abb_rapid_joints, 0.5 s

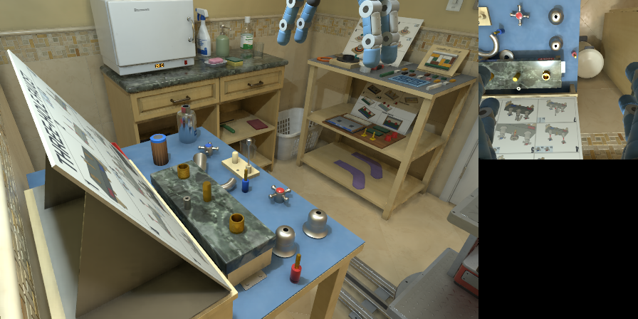R joints 34 11 87 0 82 -124, 695 -278 391, 0 0 -100, 0 100 0, 126, tips 18 -74 147, 18 74 147, -18 74 147, -18 -74 147. Torso joints 404. Base. Camera 1054 -4 467, -52 -68 -52, -81 59 3
MoveAbsJ [34.1,10.7,87.1,0.0,82.2,-124.0], vmax, fine, tool0;
g_MoveTo 126.1;
Set_thumb [18.4,-73.8,146.7];
Set_index [18.4,73.6,146.7];
Set_middle [-18.4,73.6,146.7];
Set_ring [-18.4,-73.6,146.7];
Set_torso [404.2];
Set_base [0.0,0.0,0.0];

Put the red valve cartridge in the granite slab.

MoveAbsJ [34.1,10.7,87.0,0.0,82.2,-124.1], vmax, fine, tool0;
Set_base [0.9,-46.3,0.0];
